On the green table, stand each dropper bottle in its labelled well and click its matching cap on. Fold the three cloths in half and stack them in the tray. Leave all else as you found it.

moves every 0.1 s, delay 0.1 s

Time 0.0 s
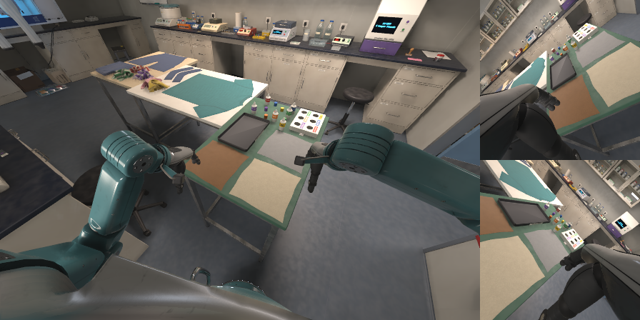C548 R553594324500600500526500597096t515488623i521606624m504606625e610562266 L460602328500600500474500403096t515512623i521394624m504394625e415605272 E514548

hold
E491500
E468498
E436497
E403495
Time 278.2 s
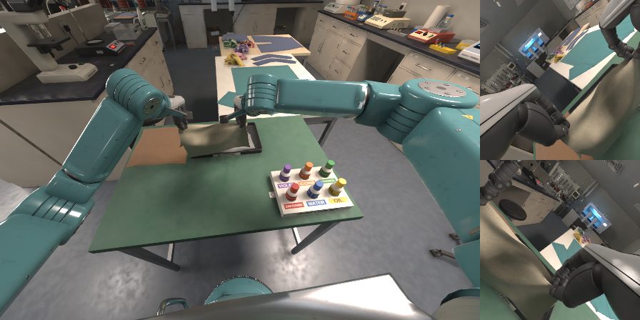C550 R501587363498598518478482596001t516540623i521553625m504560624e579541311 L455583355499599514500514401000t512457622i519451625m504444624e411577281 E492550

R500524492 L501518493
R499526494498500499500e498510500 L501521494498500500500
R499525495498500500500e498509500 L501521493498500500500
R499520495498500500500 L501521490498500500500
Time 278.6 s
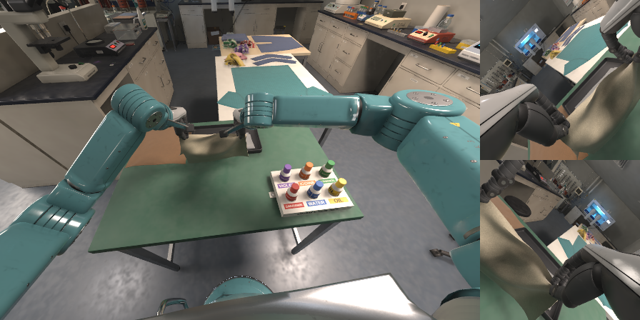C550 R501597360498599515478485596001t516540623i521553625m504560624e579545311 L455591351499599511501511401000t512457622i519451625m504444624e410581277 E492550

R500517494 L502521486
R500514494 L503520482
R500513494 L503520480499500500500
R500512494 L503520480
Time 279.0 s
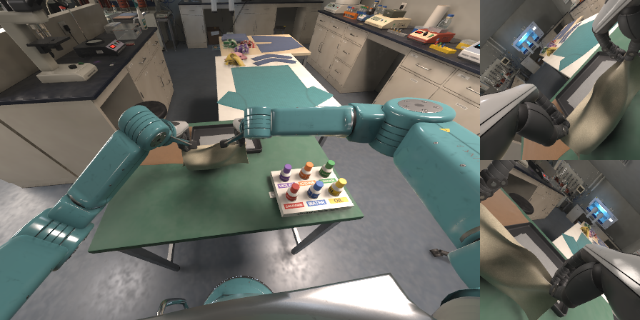C550 R501603358498599514478486597001t516540623i521553625m504560624e579549311 L456599344499600510501510400000t512457622i519451625m504444624e408586271 E492550

R500512494 L503520480
R500512492 L503520480499500499500e493509483
R501514489 L502520480
R502516485 L503520480498500500500
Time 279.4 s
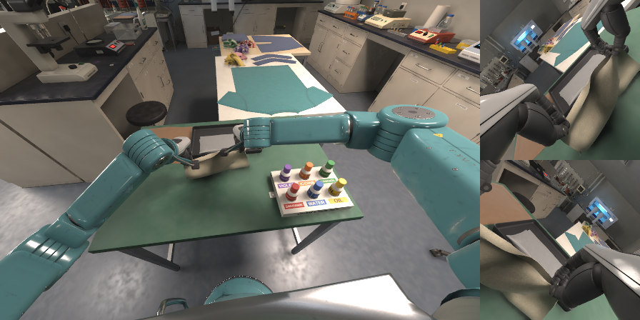C550 R501609354498599514478486597001t516540623i521553625m504560624e579552310 L457608336500600509501509400000t512457622i519451625m504444624e406591265 E492550

R502518483 L502520480
R502518481 L503520480498500500500
R502518480e502509497 L502520480
R503518479e502509497 L502519480498500500500
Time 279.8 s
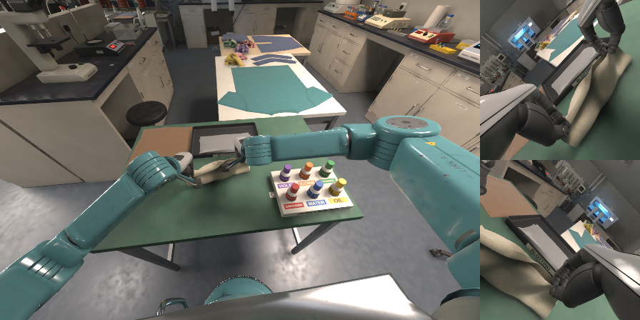C550 R502616347498599514478486597001t516540623i521553625m504560624e580557309 L458616327499600506501507400000t512457622i519451625m504444624e404595258 E492550

R503517480e502512496 L502519480
R503517480e502512496 L503518480498500499500
R502515481e501510497 L502516482
R502512484e500508497 L502513485499500500500
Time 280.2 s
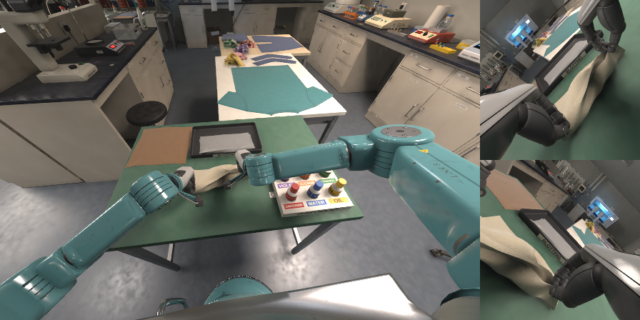C550 R503623338498599514478486597001t516540623i521553625m504560624e581561307 L459624319500600504501504400000t512457622i519451625m504444624e403597251 E492550

R501509488e500507497 L502510489
R501506492e500504498 L501507493
R500504495 L500504496
R500503498 L500502498
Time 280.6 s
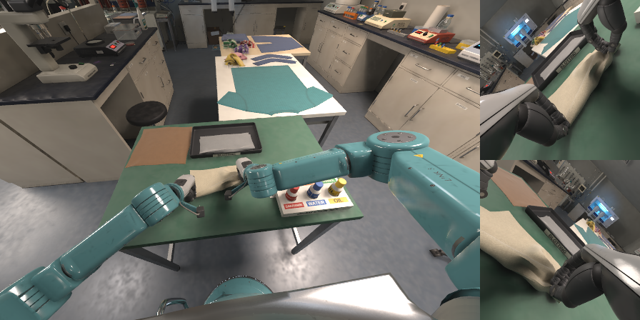C550 R503626334498599514478486597001t516540623i521553625m504560624e581564306 L460627316500600504501504400000t512457622i519451625m504444624e402598248 E492550

R500501499
hold
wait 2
L500499500
L500497501
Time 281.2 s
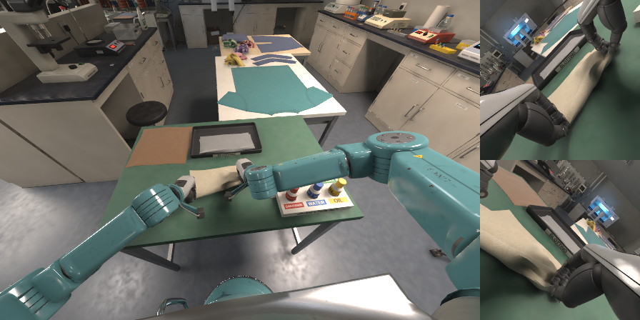C550 R503626334498599514478486597001t516540623i521553625m504560624e581564306 L460627315500600504501504400000t512457622i519451625m504444624e402598248 E492550

R500500499 L500495502
L499493504
R500500498 L499491505501500500500
R500500498500501500500 L499490507
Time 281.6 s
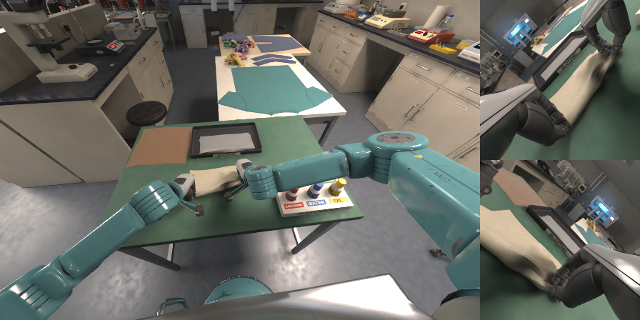C550 R503626334499599514478486597001t516540623i521553625m504560624e581564306 L459624317500600504501504400000t512457622i519451625m504444624e402598249 E492550

R500500498 L498492509502500500500
R500500498 L498495511502500500500
L497498511502500500500
L498499512502500500500
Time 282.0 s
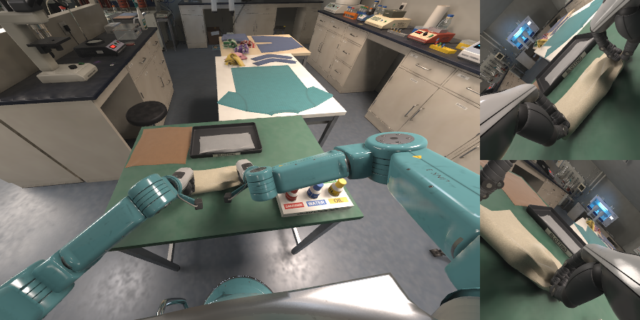C550 R503626333499599514479486597001t516540623i521553625m504560624e581564306 L459622321500600507501507400000t512457622i519451625m504444624e402597251 E492550

R500500499 L497502512502500501500
L498504512
R500500498 L498506511501500500500
L498506510
